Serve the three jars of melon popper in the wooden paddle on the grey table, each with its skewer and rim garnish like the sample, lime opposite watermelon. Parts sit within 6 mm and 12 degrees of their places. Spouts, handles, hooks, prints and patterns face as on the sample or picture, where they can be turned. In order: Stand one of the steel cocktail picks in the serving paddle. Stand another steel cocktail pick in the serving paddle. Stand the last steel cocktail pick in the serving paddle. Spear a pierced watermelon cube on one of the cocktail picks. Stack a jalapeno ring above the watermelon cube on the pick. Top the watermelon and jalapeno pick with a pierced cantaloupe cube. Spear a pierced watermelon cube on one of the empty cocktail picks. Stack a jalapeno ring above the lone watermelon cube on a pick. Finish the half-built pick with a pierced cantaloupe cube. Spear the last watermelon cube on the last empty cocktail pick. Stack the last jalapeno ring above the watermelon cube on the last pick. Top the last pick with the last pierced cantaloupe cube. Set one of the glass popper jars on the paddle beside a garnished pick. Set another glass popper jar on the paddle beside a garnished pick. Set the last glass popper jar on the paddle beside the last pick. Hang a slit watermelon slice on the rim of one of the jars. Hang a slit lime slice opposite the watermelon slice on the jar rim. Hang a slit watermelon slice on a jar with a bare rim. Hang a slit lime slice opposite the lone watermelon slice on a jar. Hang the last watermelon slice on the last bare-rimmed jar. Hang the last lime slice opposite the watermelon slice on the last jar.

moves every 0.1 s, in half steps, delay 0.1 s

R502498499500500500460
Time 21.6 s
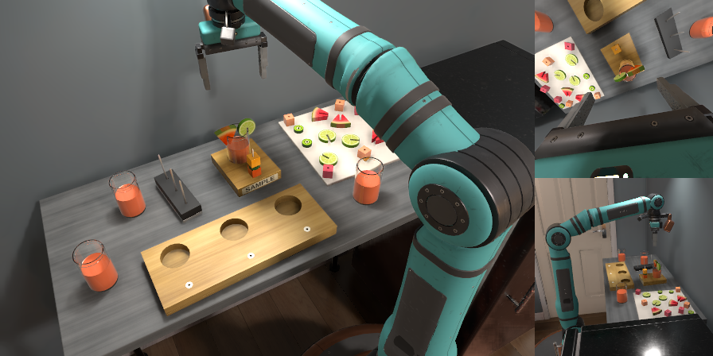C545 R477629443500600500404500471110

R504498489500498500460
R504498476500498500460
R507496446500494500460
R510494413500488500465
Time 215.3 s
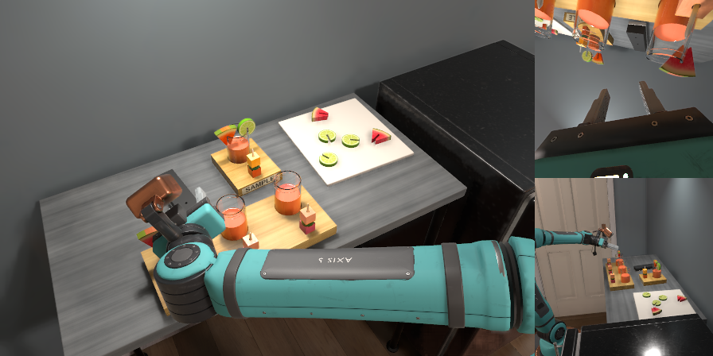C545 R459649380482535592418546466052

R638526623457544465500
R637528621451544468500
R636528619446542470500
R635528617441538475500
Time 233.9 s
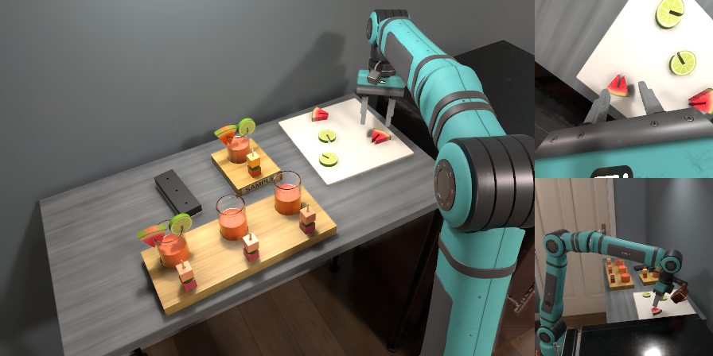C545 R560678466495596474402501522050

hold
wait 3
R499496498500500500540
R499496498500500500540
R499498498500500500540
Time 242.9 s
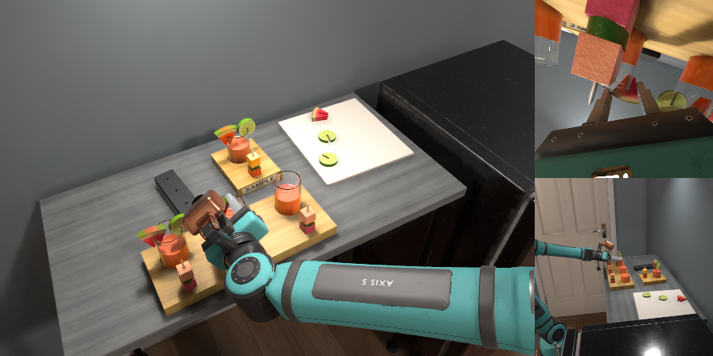C545 R469664388465522591424550459044

hold
hold
R500496496
R506494484
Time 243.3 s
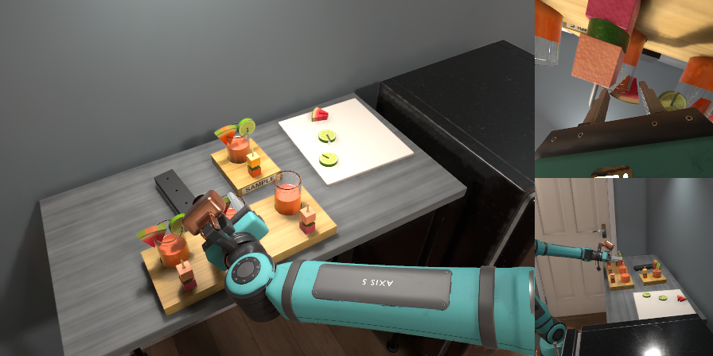C545 R469664388465522591424550459052

R510488471
R517476457497500504500
R521460446495500509500
R521440455493502517500
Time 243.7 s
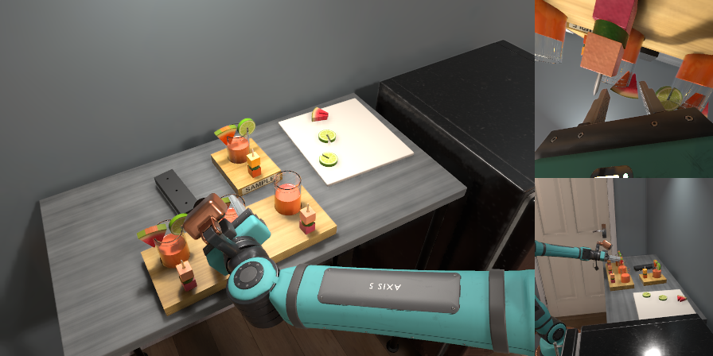C545 R470662384465522591424550458052

R518424474490508520500
R527428509485518520500
R542444546479530517500
R566474588470548512500
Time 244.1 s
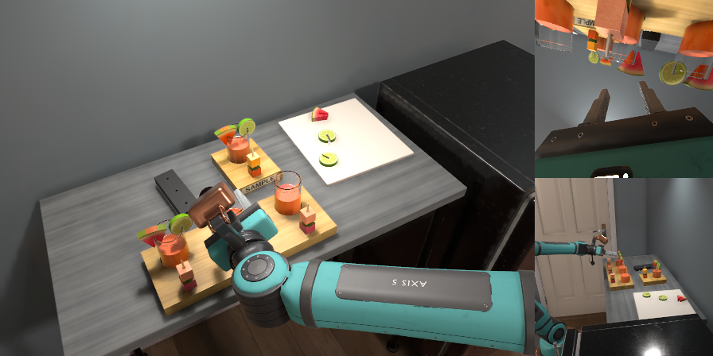C545 R474653381467524591417539460052

R586502616459564511500
R600526636448576511500
R605542643440582513500
R606550640434584516500
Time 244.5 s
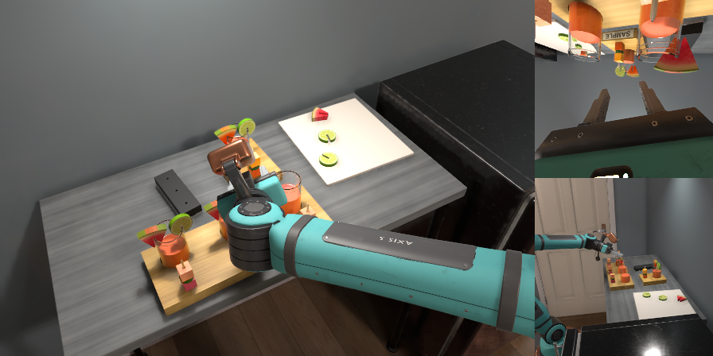C545 R486652398493542590406527480052

R604554634431584517500
R600554627429582523500
R595552625429578527500
R591550621431572533500
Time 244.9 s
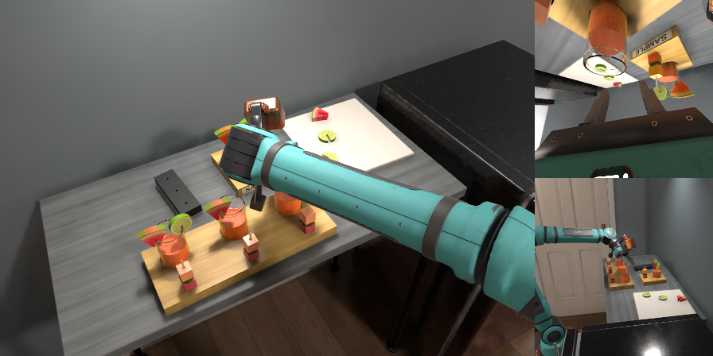C545 R500660418522572566402517513052

R586548621433568536500
R585546623435564540500
R583546629437560545500
R581544634443554547500
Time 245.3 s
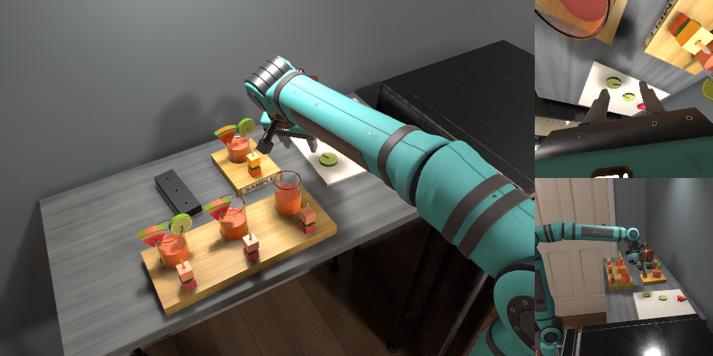C545 R513668437523593528410509543052

R582542636450548548500
R577538629459540544500
R568532616469532537500
R555526593478524528500
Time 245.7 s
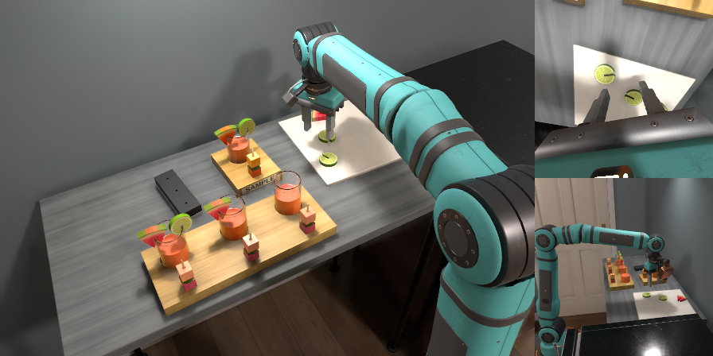C545 R524675457502600498422503562052

R542518569485516520500
R528510544493510512500
R516504524
R505500511499502503500
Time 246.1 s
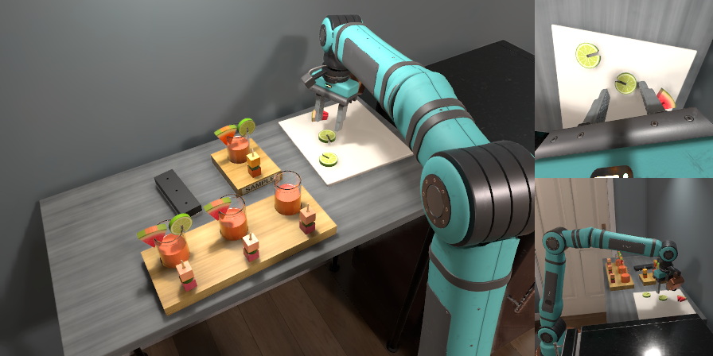C545 R531678468491599490427500569052

hold
hold
hold
hold
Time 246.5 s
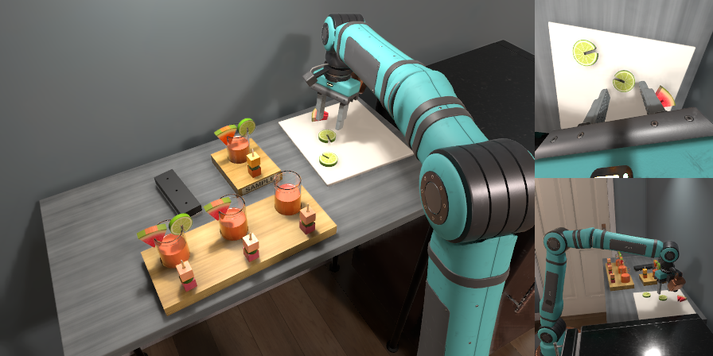C545 R531678469490599490428500569052

R501510497
R501524497
R501540497
R499548498
R500544500
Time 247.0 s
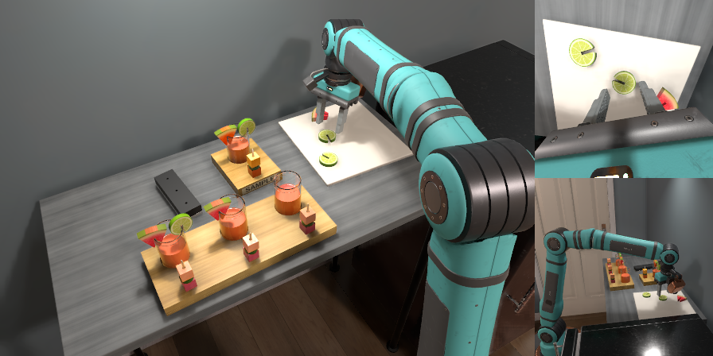C545 R531682469490599489428500569052

R499536498
R501524497
hold
hold
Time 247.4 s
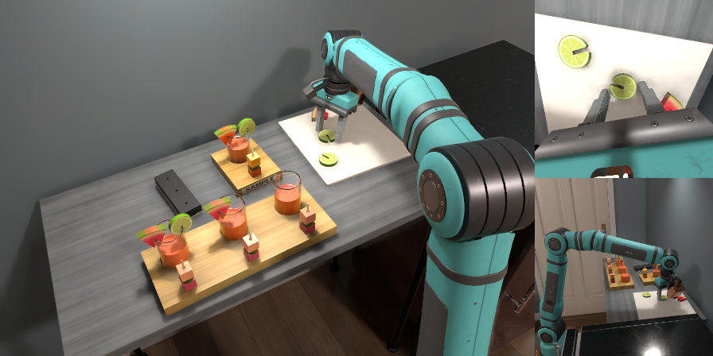C545 R531688469490599490428500569052

hold
hold
R499498498502500499483
hold
hold
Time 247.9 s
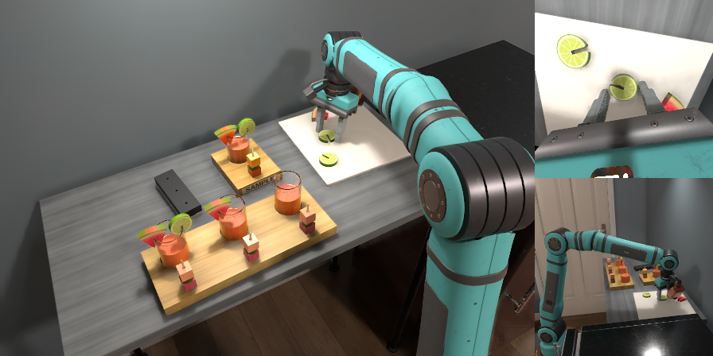C545 R531688469490599490428500569045

hold
R501494497
R502482499
R502462499
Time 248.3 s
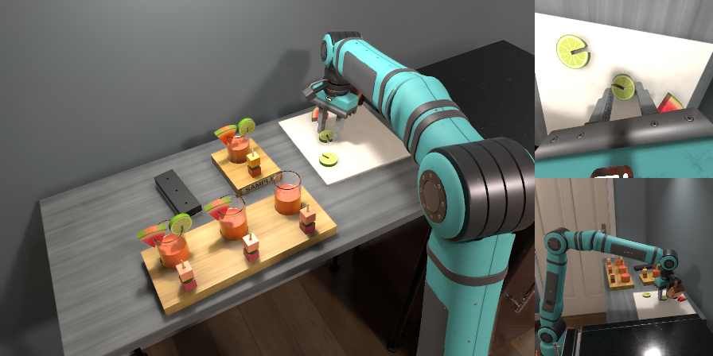C545 R531688469490599490428500569039

R499432503514498507500
R497406504528496511500
R493398499539496517500
R486402489543494520500
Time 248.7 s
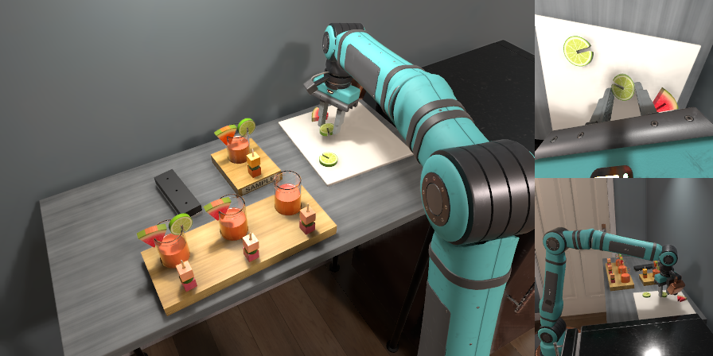C545 R531681469488599495427495568037

R466416461549488523500
R443426432557484526500
R425434403567480530500
R414440384575480533500
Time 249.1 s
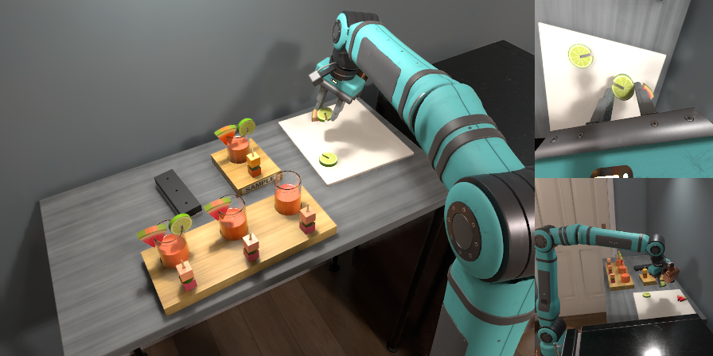C545 R527668466477596517426471561037

R409446373584480533500
R405448366589484533500
R406450359592488530500
R407450356591492528500
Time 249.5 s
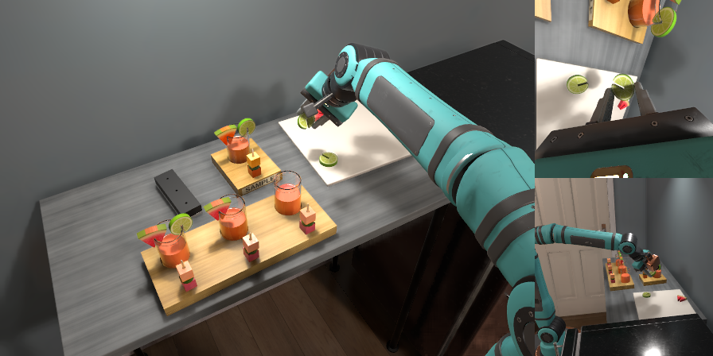C545 R514659448459577549428440534037

R411452354585494524500
R417454358577496521500
R432462380560498518500
R449472407544498513500
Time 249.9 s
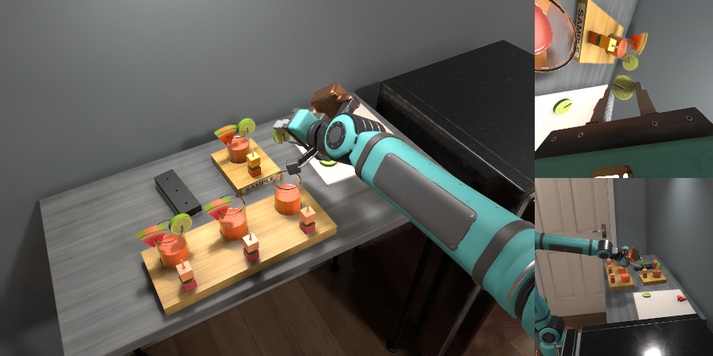C545 R500652428448543574437423500037

R460482430529498510500
R466484443521498508500
R468486447518498505500
R465486441518498505500
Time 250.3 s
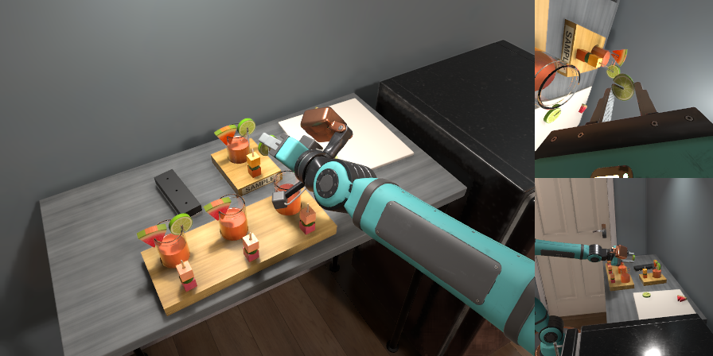C545 R493649416446524581442420484037

R453490420520498506500
R443498403522498505500
R441512400521496501500
R450528413515496499500
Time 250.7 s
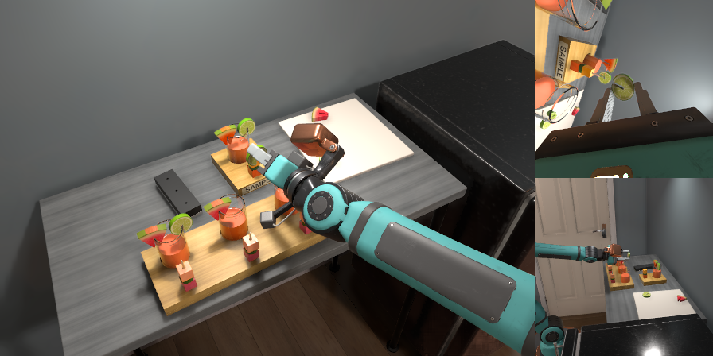C545 R487647405444514582444421475037

R465538439507496497500
R478536464503498496500
R491526482
R496514491
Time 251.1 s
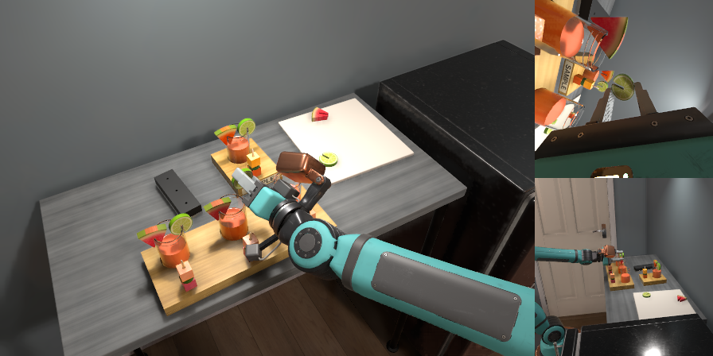C545 R481652395443509582444423470037

hold
hold
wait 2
R499510498502500499500
R499522498504498498500
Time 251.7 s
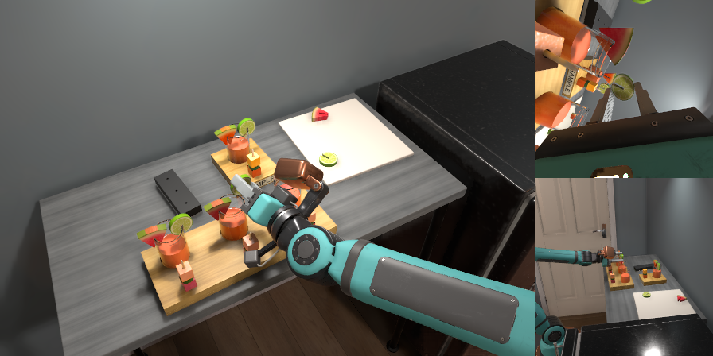C545 R480654394443509582443423470037

R499532498
R500534500
R500534500
R500532500
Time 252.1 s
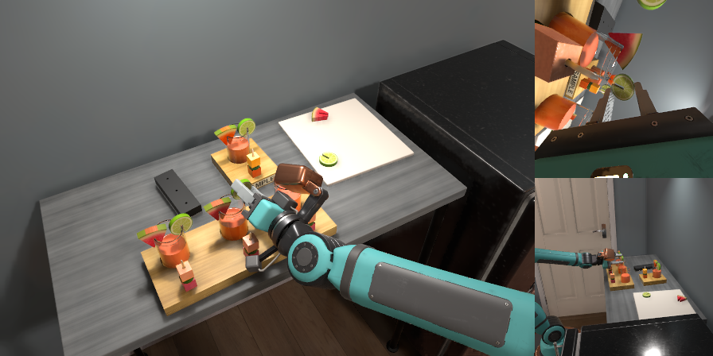C545 R480658394443509582443424468037

R499532498
R501530497
R499524498
hold
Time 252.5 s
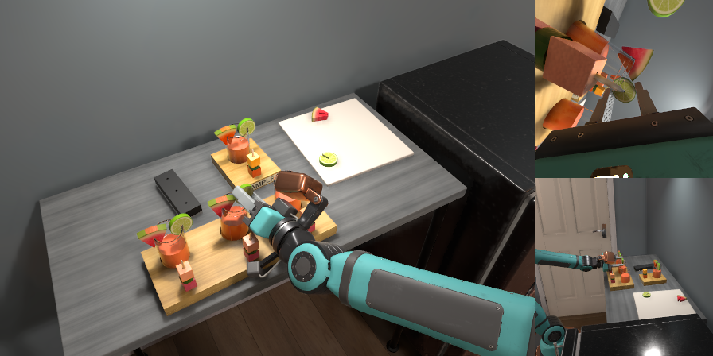C545 R480662394443508581443424468038

R500508500497500499497
R500508500
hold
hold
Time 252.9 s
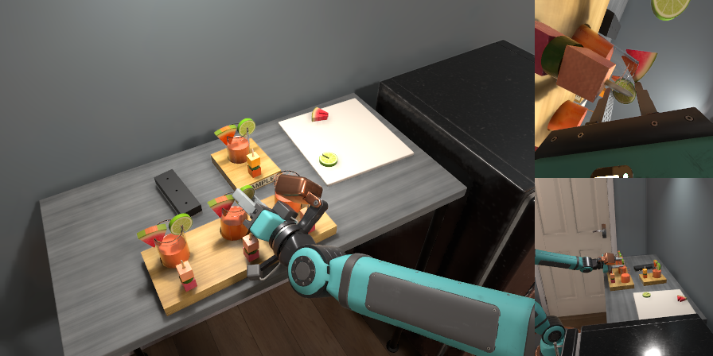C545 R480663393443508581444424468038

hold
hold
R500498500500500500500
hold
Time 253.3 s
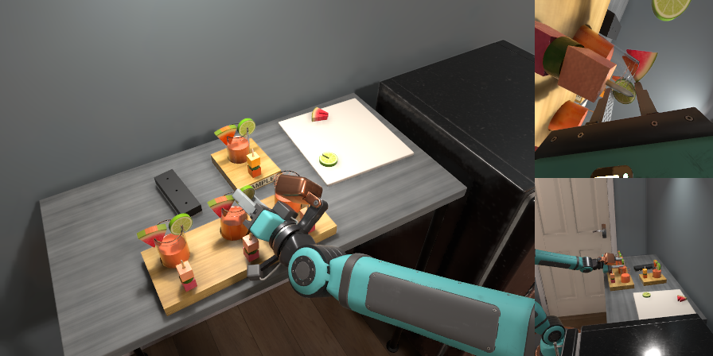C545 R480664393442508581444424468037

hold
hold
hold
hold
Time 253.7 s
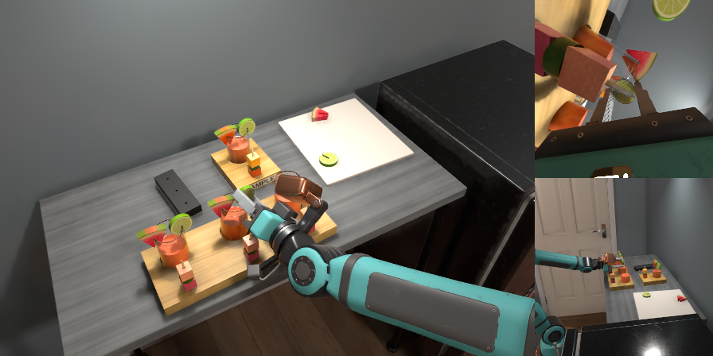C545 R480664393442508581444424468037

hold
hold
R499498498500500500514
hold
hold
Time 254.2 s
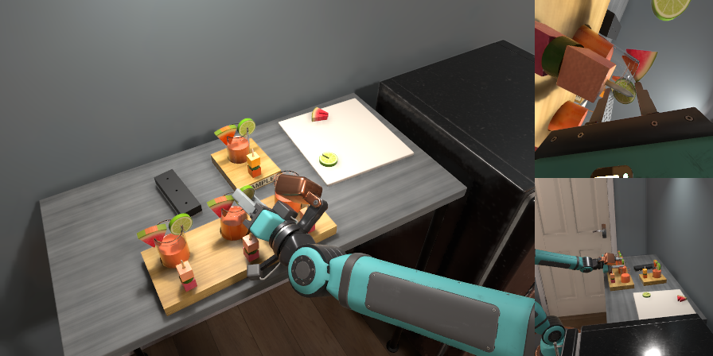C545 R480664394442508581444424468049

hold
hold
hold
R502498499
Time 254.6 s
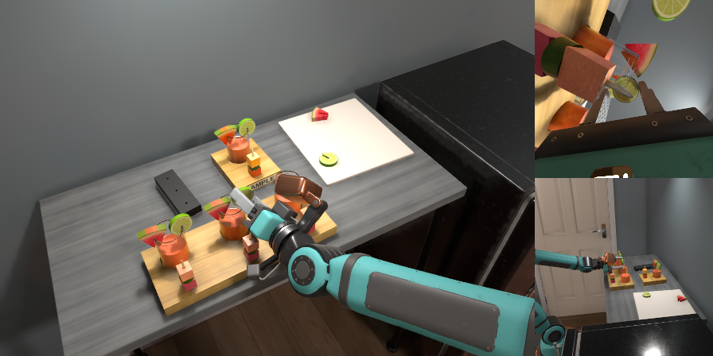C545 R480664394442508581444424468051

R504498500499500498500
R506494504496502495500
R506492504493502494500
R506490504490502494500
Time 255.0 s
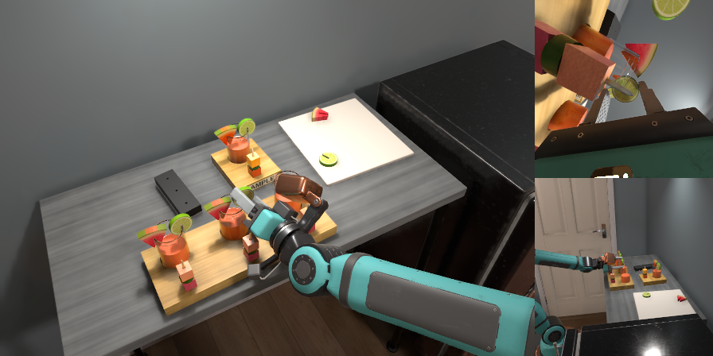C545 R480663394442509581443424468051

R508490503490500494500
R509490500490500494500
R510490502488500494500
R510490502488500494500
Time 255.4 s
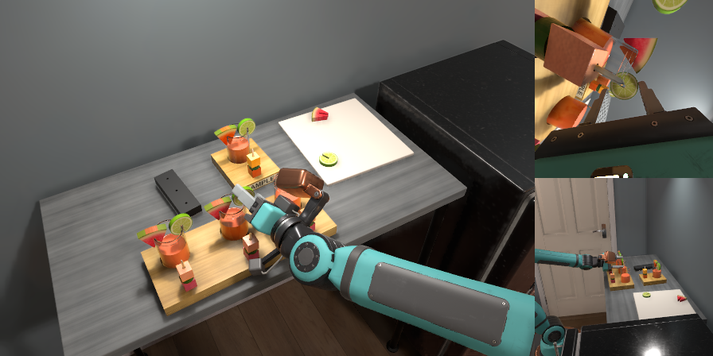C545 R482662394443515581441424472051

R510492502488500494500
R510500502491500495500
R507506501
R504510500
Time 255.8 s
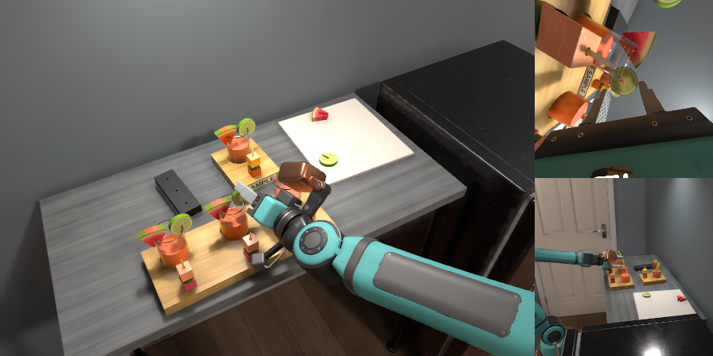C545 R483661395444521580438425477051

R502514499
R502516499
R502514499499500498500
hold
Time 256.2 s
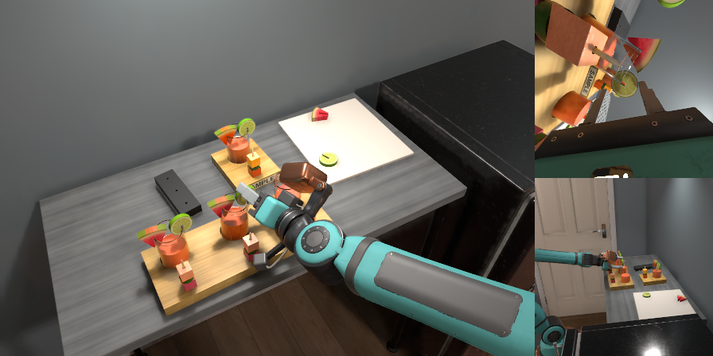C545 R484663395444522580438425477052

hold
hold
R499496498
R502490499
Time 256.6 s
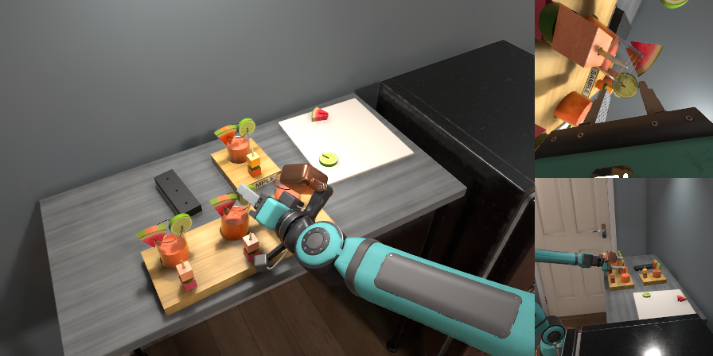C545 R484663395444522580438425477052

R504484500499508498500
R507482501500516500500
R512484501500522500500
R514488502500524500500
